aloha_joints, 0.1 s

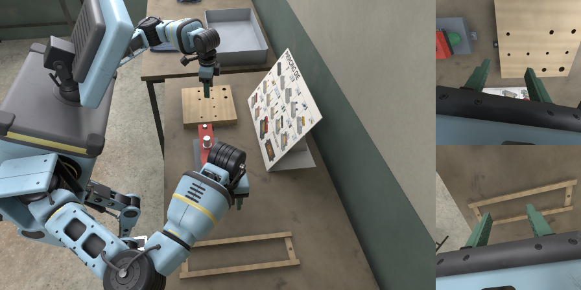R joints 124 50 -80 101 96 -103 -38, 511 -269 1002, 0 0 -100, 100 0 0, 60. L joints 125 49 -81 101 97 -102 -142, 510 261 1003, 0 0 -100, 26 96 0, 60. Torso joints 383. Base. Camera 446 -709 1757, 7 66 -75, 99 -11 -1
[2.179, 0.854, -1.421, 1.769, 1.687, -1.781, -2.477, 0.55, 2.159, 0.871, -1.396, 1.769, 1.674, -1.793, -0.656, 0.55, 0.383, 0.000, 0.000, 0.000]

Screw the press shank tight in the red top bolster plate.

done
